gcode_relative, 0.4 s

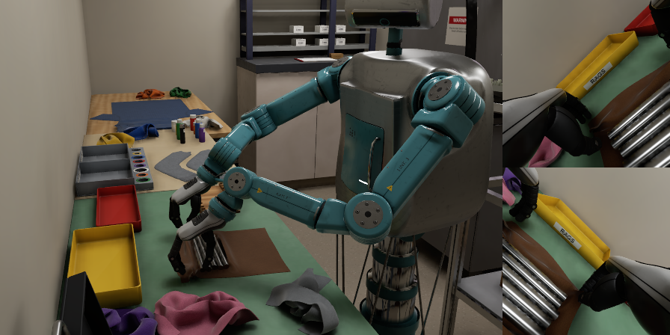R 579 -105 35, 5 0 -100, 100 -1 5, 0, tips 13 44 123, 17 55 126, 4 52 125. L 593 102 33, 3 0 -100, -100 0 -3, 39, tips 15 -21 124, 21 -74 125, 4 -75 125. Base. Camera 749 1102 589, -27 -91 -31, -96 28 0

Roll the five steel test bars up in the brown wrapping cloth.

T2 G91 G1 X1.2 Y-4.2 Z-2.3 A0.0 B0.0 C0.0 S27.2
T2 M100 (thumb) 0.3 -5.2 -0.1
T2 M100 (index) -0.1 5.5 -0.4
T2 M100 (middle) 0.0 4.8 -0.1
